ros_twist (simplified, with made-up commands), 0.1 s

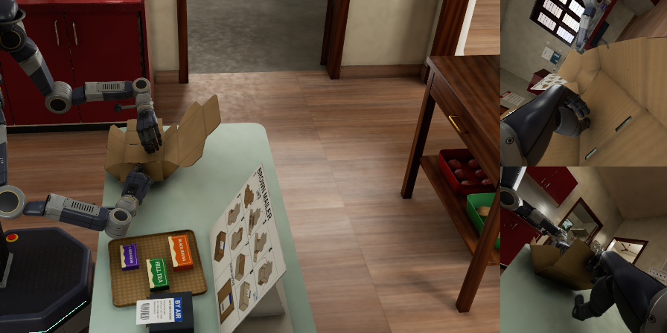R 491 -197 802, 24 74 -63, 20 60 78, 33, tips 15 14 109, 15 80 110, 6 43 74, -10 40 66, -22 39 59. L 520 57 760, 26 -44 -86, 14 90 -42, 4, tips 13 -38 123, 21 -57 125, 4 -57 125, -12 -58 122, -27 -60 109. Base. Camera 598 -1757 2054, 12 79 -60, 99 -13 4

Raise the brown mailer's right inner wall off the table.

right_twist: {linear: {x: 0.003, y: 0.144, z: -0.023}, angular: {x: -0.19, y: 0.04, z: 0.25}}
right_gripper: {position: 0.033}
right_thumb: {thumb_x: 0.000, thumb_y: 0.000, thumb_z: 0.000}
right_index: {index_x: 0.001, index_y: 0.000, index_z: 0.011}
right_middle: {middle_x: 0.000, middle_y: 0.000, middle_z: 0.000}
right_ring: {ring_x: 0.000, ring_y: 0.000, ring_z: 0.000}
right_little: {little_x: 0.000, little_y: 0.000, little_z: 0.000}
left_twist: {linear: {x: 0.000, y: 0.000, z: 0.000}, angular: {x: 0.00, y: 0.00, z: 0.00}}
left_gripper: {position: 0.025}
left_thumb: {thumb_x: 0.000, thumb_y: 0.000, thumb_z: 0.000}
left_index: {index_x: 0.000, index_y: 0.000, index_z: 0.000}
left_middle: {middle_x: 0.000, middle_y: 0.000, middle_z: 0.000}
left_ring: {ring_x: 0.000, ring_y: 0.000, ring_z: 0.000}
left_little: {little_x: 0.000, little_y: 0.000, little_z: 0.000}
cmd_vel: {linear: {x: 0.000, y: 0.000}, angular: {z: 0.00}}
